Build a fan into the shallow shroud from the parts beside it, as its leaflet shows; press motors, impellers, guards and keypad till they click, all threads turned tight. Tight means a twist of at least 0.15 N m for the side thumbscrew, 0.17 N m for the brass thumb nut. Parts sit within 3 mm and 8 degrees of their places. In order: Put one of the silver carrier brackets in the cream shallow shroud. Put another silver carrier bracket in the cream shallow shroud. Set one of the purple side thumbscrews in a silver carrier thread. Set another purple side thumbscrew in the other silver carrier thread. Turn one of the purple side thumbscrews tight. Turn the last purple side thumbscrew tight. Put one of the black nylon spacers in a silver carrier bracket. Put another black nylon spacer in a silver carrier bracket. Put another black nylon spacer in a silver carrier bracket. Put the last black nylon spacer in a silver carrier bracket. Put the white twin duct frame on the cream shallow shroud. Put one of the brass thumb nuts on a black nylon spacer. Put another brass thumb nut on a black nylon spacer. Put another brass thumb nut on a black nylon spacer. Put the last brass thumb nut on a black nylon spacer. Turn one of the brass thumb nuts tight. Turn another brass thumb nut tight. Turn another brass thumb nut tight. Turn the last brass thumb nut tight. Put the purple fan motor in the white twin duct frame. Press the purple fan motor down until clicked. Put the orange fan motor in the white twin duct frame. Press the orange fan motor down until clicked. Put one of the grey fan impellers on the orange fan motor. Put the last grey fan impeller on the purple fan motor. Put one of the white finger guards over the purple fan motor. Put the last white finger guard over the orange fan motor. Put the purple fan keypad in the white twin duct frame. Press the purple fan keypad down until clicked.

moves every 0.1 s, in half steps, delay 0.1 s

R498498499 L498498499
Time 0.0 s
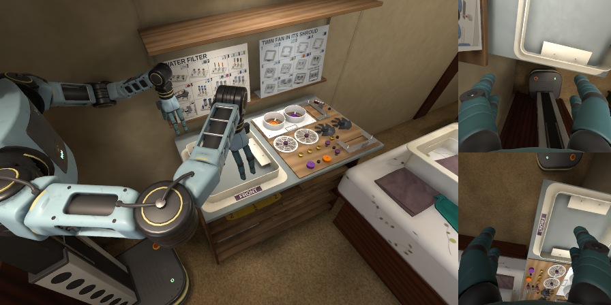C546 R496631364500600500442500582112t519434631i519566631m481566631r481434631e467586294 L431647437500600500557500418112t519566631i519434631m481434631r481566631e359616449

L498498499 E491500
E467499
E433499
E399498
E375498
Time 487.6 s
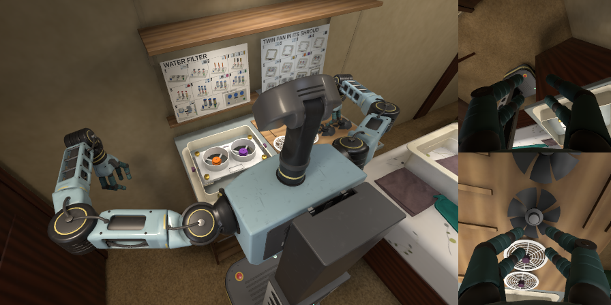C546 R619690481491599494556500417030t518477631i519523631m481524631r481477631e630630408 L386667374517599499508500600032t519524631i519476631m481476631r481524631e407618304

R500516500
R501534498
R501552498
R498556499t500505500i500495500m500496500r500505500
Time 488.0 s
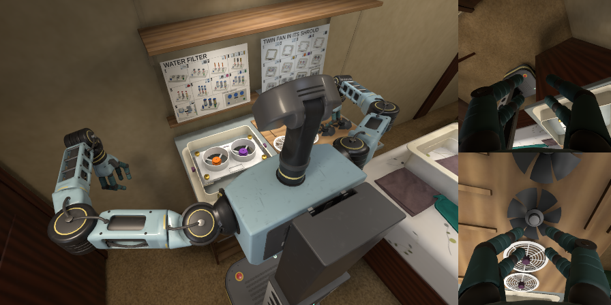C546 R619692481491599494556500417030t518477631i519523631m481524631r481477631e629630408 L386667374517599499508500600032t519524631i519476631m481476631r481524631e407618304

R499550498
R501538498t500505500i500495500m500496500
R501522498t500505500i500495500m500496500r500505500
Ri500496500m500496500
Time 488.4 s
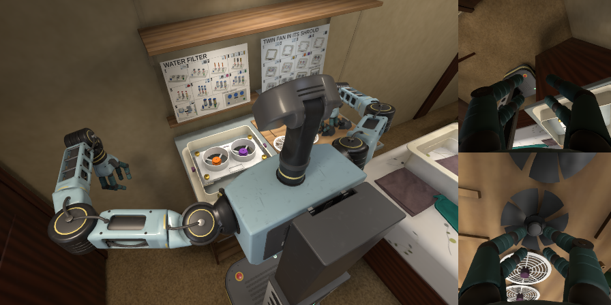C546 R619701481491599494556500417021t518482631i519519631m481520631r481481631e628632409 L386667374517599499508500600032t519524631i519476631m481476631r481524631e407618304

Rt501500500i500499500m500496500
Rt501502499i500496499m500499500
Rt500506498i500491497m500495498r500505498
Rt500509497i500486495m500491496r500510496
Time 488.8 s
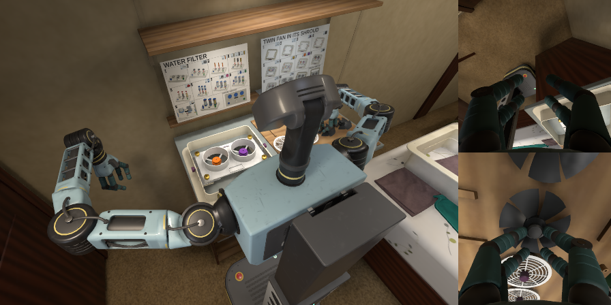C546 R619702481491599494556500417020t519482631i519519632m481516631r481485631e628633409 L386667374517599499508500600032t519524631i519476631m481476631r481524631e407618304

R499490498t500510497i500485495m500490496r500511496
R495470494
R474448488502494501500i500485495
R443436474502486499500r500502499
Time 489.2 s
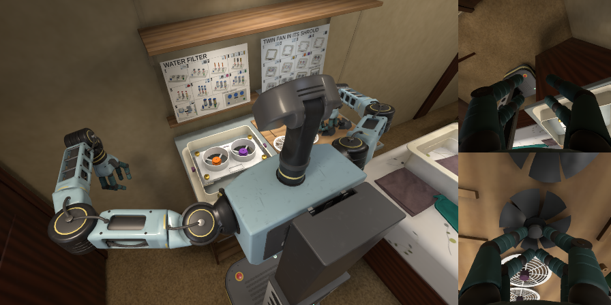C546 R619701481491599494556500417019t519483631i519518631m481508627r481494627e629632409 L386667374517599499508500600032t519524631i519476631m481476631r481524631e407618304

R407436462502474499500
R382444450501466498500
R364454444500460500500
R357462440500458500500
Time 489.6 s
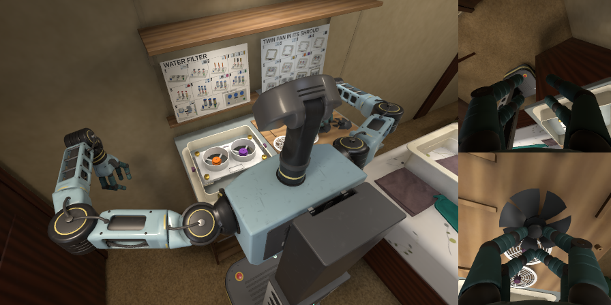C546 R606691476493600495566501425019t519483631i519518631m481508627r481494627e632630406 L386667374517599499508500600032t519524631i519476631m481476631r481524631e407618304

R353470439500456500500
R353474439500454500500e474494530
R351478438500454500500e464494537
R351480438500454500500e453492544
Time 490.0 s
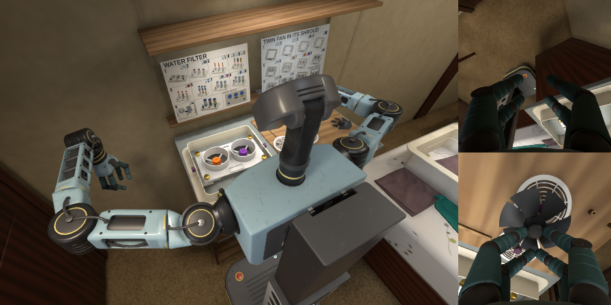C546 R582685466496600494582500443019t519483631i519518631m481508627r481494627e630629408 L386667374517599499508500600032t519524631i519476631m481476631r481524631e407618304

R352484437500454500500
R352486437498454499500
R351488438498454501500
R351488438498454501500
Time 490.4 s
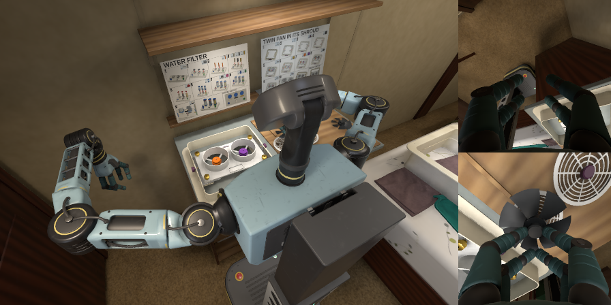C546 R558682456498600494595499467019t519483631i519518631m481508627r481494627e621628415 L386667374517599499508500600032t519524631i519476631m481476631r481524631e407618304

R353490439499454502500i501485495
R354490437499454502500i501485495
R354492437499454502500i501485495
R353492439498454501500i501485494
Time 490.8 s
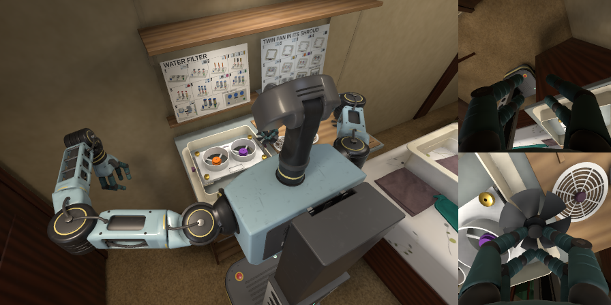C546 R533681446501600493600499494019t519483631i519518631m481508627r481494627e605629424 L386667374517599499508500600032t519524631i519476631m481476631r481524631e407618304

R353494439498456501500i502485494e360494522
R353496439498456501500i502485494
R353496439498456501500i502486495
R355498440498456501500i502486495
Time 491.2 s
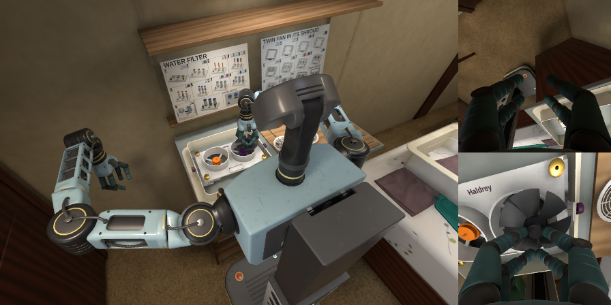C546 R508680435503600491598499520018t519483631i519518631m481508627r481494627e582628428 L386667374517599499508500600032t519524631i519476631m481476631r481524631e407618304

R363500442499458502500i502486495
R376502446499462502500i502486495
R402510458499470502500i502486495
R431520471499480502500i502486495
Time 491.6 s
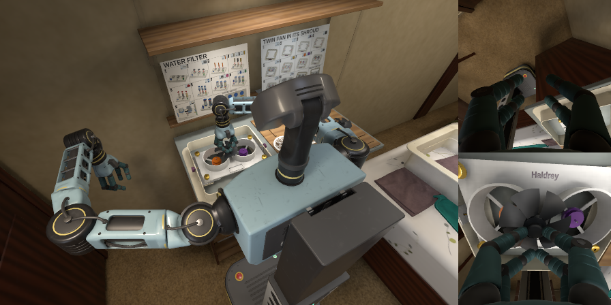C546 R484680425506599491590499544018t519483631i519518631m481508627r481494627e558628424 L386667374517599499508500600032t519524631i519476631m481476631r481524631e406618304

R461524484i502486495
R483518493i502486495
Ri502486495
Ri502486495
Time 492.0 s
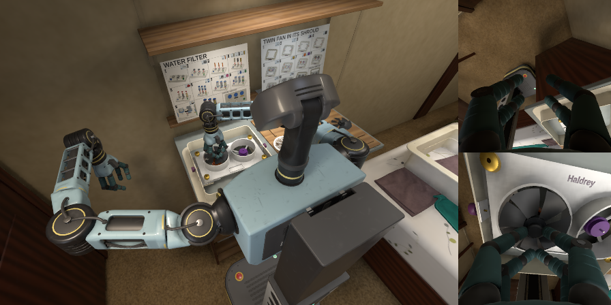C546 R475683421507599491586499552018t519483631i519518631m481508627r481494627e548629420 L386667374517599499508500600032t519524631i519476631m481476631r481524631e407618304

Ri502486495
R502498499499500502500i502486495
R504500499i503486495
R505508497498500499500i503486495
R507516498494500498500i503486495
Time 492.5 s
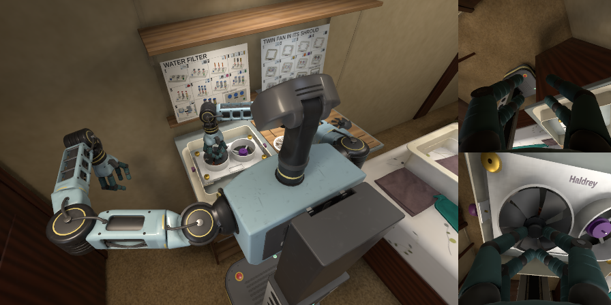C546 R474683421506599491586500552018t519483631i519518631m481508627r481494627e548629420 L386667374517598499508500600032t519524631i519476631m481476631r481524631e407618304

R505520497i503486495
R504520499i503486495
R502518499t499509497i503486495
R502514499i503486495
